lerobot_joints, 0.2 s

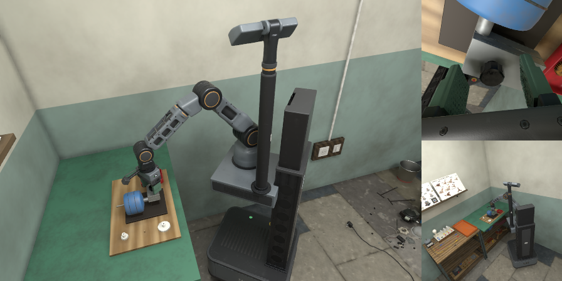R joints -51 33 94 0 53 156, 369 385 119, 1 0 -100, 97 -26 0, 62. Torso joints 488. Base. Camera -269 1034 931, 38 -74 -56, -91 -42 -6
{"j1.pos": -51.2, "j2.pos": 32.7, "j3.pos": 93.5, "j4.pos": -0.1, "j5.pos": 53.4, "j6.pos": 156.2, "grip.pos": 66, "t1.pos": 488.2, "forward.pos": 0.0, "left.pos": 0.0, "turn_left.pos": 0.0}

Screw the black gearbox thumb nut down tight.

{"j1.pos": -51.2, "j2.pos": 27.7, "j3.pos": 95.1, "j4.pos": 0.0, "j5.pos": 54.7, "j6.pos": 156.1, "grip.pos": 66, "t1.pos": 488.2, "forward.pos": 0.0, "left.pos": 0.0, "turn_left.pos": 0.0}
